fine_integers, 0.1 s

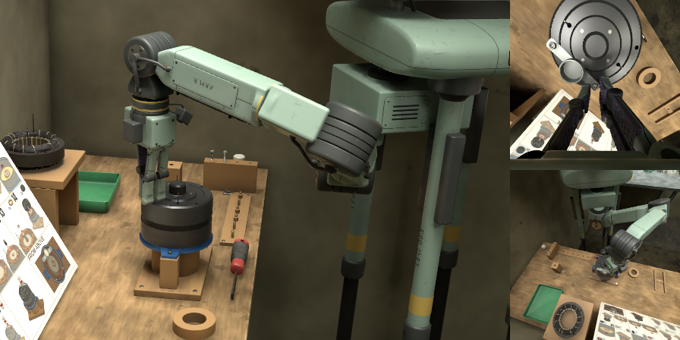R 618 18 183, 0 0 -100, -38 93 0, 14. Base. Camera 953 1373 768, -34 -87 -36, -94 34 6
61793,1814,18259,6053,-30807,-24,1407,0,0,0

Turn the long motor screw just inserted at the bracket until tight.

61707,2102,18158,12735,-28687,-7,1412,-5,3,-1
